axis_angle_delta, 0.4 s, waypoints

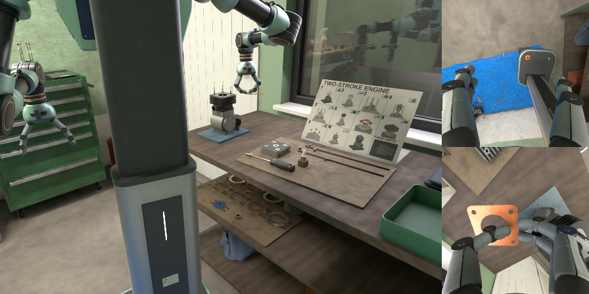R 393 -574 218, -9 0 -100, 31 95 -3, 9, tips 0 -15 130, 12 10 131, -12 10 130. L 276 257 166, -1 0 -100, 0 -100 0, 126, tips 0 75 145, 12 -74 147, -12 -74 147. Base. Camera -801 109 540, 84 -38 -40, -42 -91 -2

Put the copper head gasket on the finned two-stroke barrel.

right position: 6.1 7.1 4.2; rotation: 0.05 -0.21 0.98 23.1; gripper: 0.0; thumb: 0.0 0.4 -0.3; index: 0.0 -0.2 -0.1; middle: 0.0 -0.1 0.0
left position: 0.0 0.0 0.0; rotation: -0.83 -0.22 -0.52 0.2
base: 0.0 0.0 0.0
